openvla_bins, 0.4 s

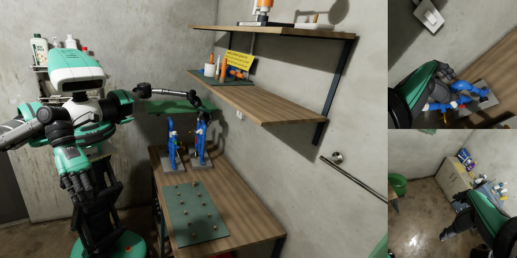R -314 170 627, -7 90 42, 72 34 -60, 96, tips 15 -12 123, 21 106 124, 4 106 125, -13 107 122, -28 104 102. L 77 -43 1513, -6 90 43, -98 2 -20, 40, tips 15 -19 124, 24 -75 125, 6 -74 125, -10 -40 65, -21 -39 57. Base. Camera 939, 7 -91 -42

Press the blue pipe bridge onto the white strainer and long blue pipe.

128 128 128 128 128 128 255 128 128 128 128 128 128 128 128 128 128 128 128 128 128 128 136 122 86 128 128 128 109 128 128 128 128 128 128 128 128 128 128 128 129 128 128 130 128 128 128
